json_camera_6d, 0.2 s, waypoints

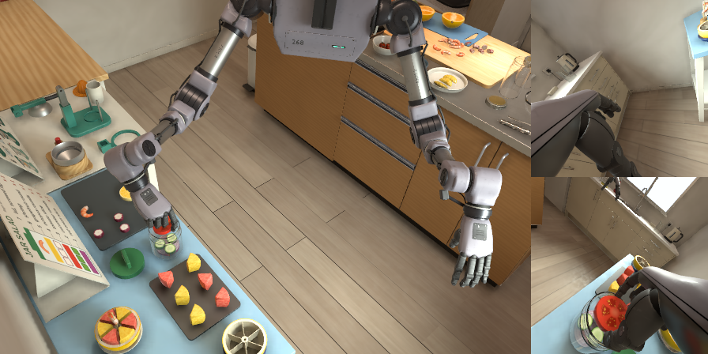R -293 132 1290, -4 70 71, 78 47 -42, 37, tips 14 10 125, 24 81 126, 5 45 64, -12 42 57, -28 39 52. L 493 221 1175, -4 70 71, 15 -70 70, 96, tips 15 12 123, 26 -105 124, 5 -106 125, -16 -106 122, -40 -102 103. Base. Camera 1144, 4 -70 -71
{"right": {"position": [-0.293, 0.132, 1.290], "rotation": [0.629, -0.532, 0.567, 0.776, 0.470, -0.421], "gripper": 0.037, "thumb": [0.014, 0.010, 0.125], "index": [0.024, 0.081, 0.126], "middle": [0.005, 0.045, 0.064], "ring": [-0.012, 0.042, 0.057], "little": [-0.028, 0.039, 0.052]}, "left": {"position": [0.493, 0.221, 1.175], "rotation": [-0.988, -0.135, 0.077, 0.150, -0.698, 0.700], "gripper": 0.096, "thumb": [0.015, 0.012, 0.123], "index": [0.026, -0.105, 0.124], "middle": [0.005, -0.106, 0.125], "ring": [-0.016, -0.106, 0.122], "little": [-0.040, -0.102, 0.103]}, "base": [0.000, 0.000, 0.000]}

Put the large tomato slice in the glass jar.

{"right": {"position": [-0.293, 0.132, 1.290], "rotation": [0.630, -0.531, 0.567, 0.776, 0.470, -0.421], "gripper": 0.039, "thumb": [0.014, 0.008, 0.125], "index": [0.024, 0.081, 0.125], "middle": [0.005, 0.045, 0.064], "ring": [-0.012, 0.042, 0.057], "little": [-0.027, 0.039, 0.052]}, "left": {"position": [0.493, 0.221, 1.175], "rotation": [-0.988, -0.135, 0.077, 0.150, -0.698, 0.700], "gripper": 0.096, "thumb": [0.015, 0.012, 0.123], "index": [0.026, -0.105, 0.124], "middle": [0.005, -0.106, 0.125], "ring": [-0.016, -0.106, 0.122], "little": [-0.040, -0.102, 0.103]}, "base": [0.000, 0.000, 0.000]}
